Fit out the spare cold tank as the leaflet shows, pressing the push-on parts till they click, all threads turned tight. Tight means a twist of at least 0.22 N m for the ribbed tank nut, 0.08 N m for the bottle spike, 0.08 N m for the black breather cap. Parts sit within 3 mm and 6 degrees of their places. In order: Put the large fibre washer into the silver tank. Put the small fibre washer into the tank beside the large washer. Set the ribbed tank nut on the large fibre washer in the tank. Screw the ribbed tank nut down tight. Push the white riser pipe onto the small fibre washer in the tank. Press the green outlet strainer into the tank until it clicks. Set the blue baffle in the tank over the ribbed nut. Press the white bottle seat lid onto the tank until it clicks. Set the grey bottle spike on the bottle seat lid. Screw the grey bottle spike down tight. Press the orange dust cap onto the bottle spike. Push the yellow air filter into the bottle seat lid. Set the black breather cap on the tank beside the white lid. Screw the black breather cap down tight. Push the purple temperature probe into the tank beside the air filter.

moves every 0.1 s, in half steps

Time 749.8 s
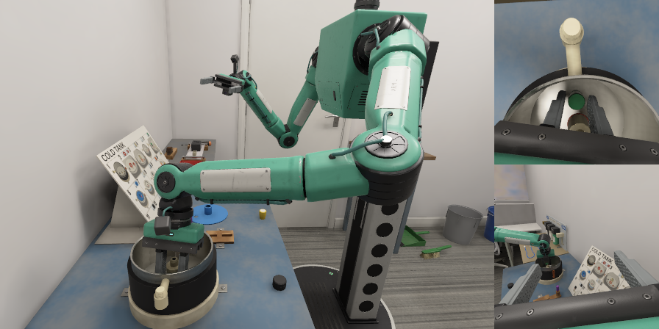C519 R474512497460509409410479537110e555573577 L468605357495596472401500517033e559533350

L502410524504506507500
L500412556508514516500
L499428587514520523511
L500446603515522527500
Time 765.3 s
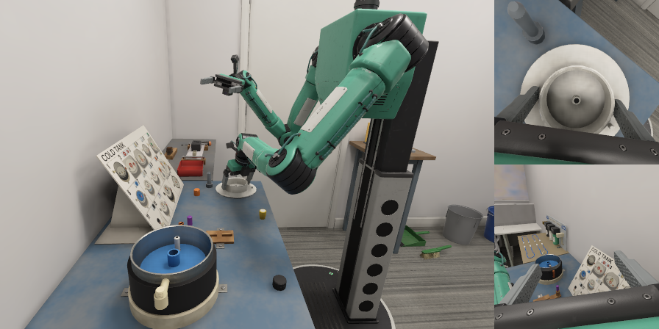C519 R474512498460509409410479537110e556573577 L495615508481594528583501555110e533556405

L502498500500500502460
L502498500500500502460
L502498500500500500460
L500498500500500500490
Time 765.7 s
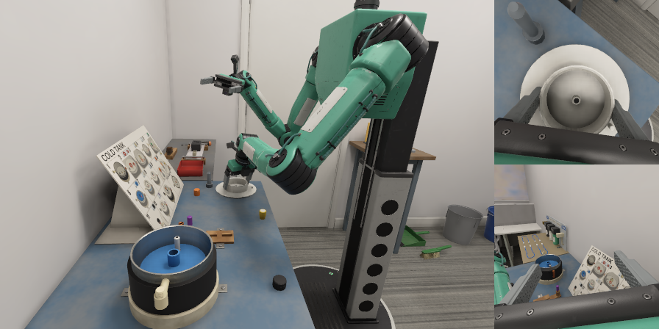C519 R474512498460509409410479537110e556573577 L495615509480594528583501555098e533556405

L500498500500500500490
L502498500500500500490
hold
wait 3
L501476498
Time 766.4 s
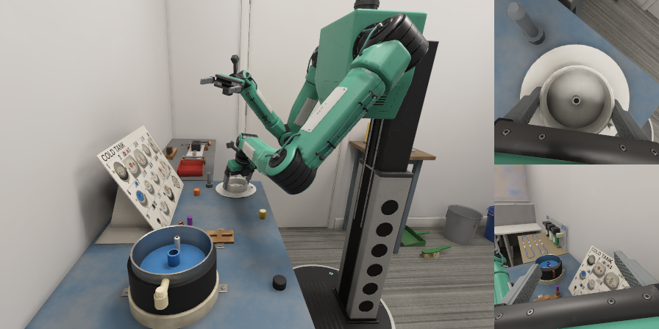C519 R474512498460509409410479537110e556573577 L495615508480594528583501555098e533556405

L502450493500498500500
L500426475498488499500
L501412454496478499500
L499410430496468499500
